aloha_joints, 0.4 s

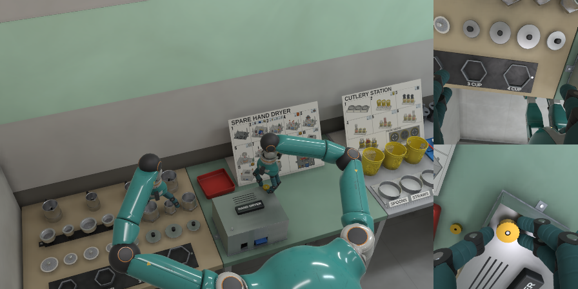R joints 119 59 -67 97 104 -101 -141, 504 -122 1001, 0 0 -100, -88 -48 0, 27, tips 0 -23 145, 12 21 147, -12 22 146. L joints 125 86 -70 94 -70 110 -50, 484 328 1085, 0 0 -100, 0 -100 0, 126, tips 0 75 145, 12 -74 147, -12 -74 147. Torso joints 394. Base. Camera -549 521 2346, 68 -28 -68, -39 -92 -1
[2.180, 1.507, -1.227, 1.643, -1.216, 1.914, -0.867, 1.00, 0.000, 0.075, 0.145, 0.012, -0.074, 0.147, -0.012, -0.074, 0.147, 2.070, 1.027, -1.173, 1.696, 1.810, -1.756, -2.468, 0.21, 0.000, -0.023, 0.145, 0.012, 0.021, 0.147, -0.012, 0.022, 0.146, 0.394, 0.000, 0.000, 0.000]

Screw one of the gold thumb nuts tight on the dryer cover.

[2.181, 1.507, -1.227, 1.642, -1.216, 1.915, -0.867, 1.00, 0.000, 0.075, 0.145, 0.012, -0.074, 0.147, -0.012, -0.074, 0.147, 2.050, 1.025, -1.143, 1.701, 1.799, -1.766, -2.919, 0.21, 0.000, -0.023, 0.145, 0.012, 0.021, 0.147, -0.012, 0.022, 0.146, 0.394, 0.000, 0.000, 0.000]
